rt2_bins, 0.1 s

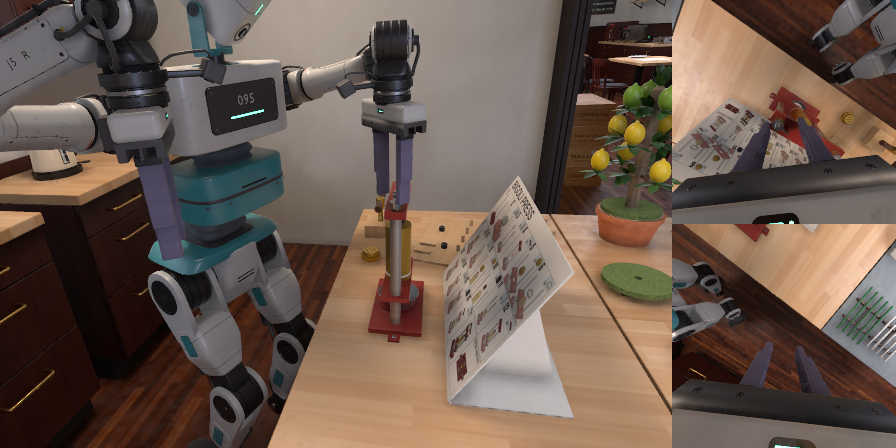R 400 -395 349, 1 0 -100, 77 -64 0, 42. L 505 -3 301, 0 1 -100, -89 45 0, 52. Base. Camera 850 -665 571, -54 74 -41, 82 56 -6

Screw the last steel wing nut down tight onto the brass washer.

0 128 128 128 128 128 128 171 128 128 128 128 128 128 152 128 128 128
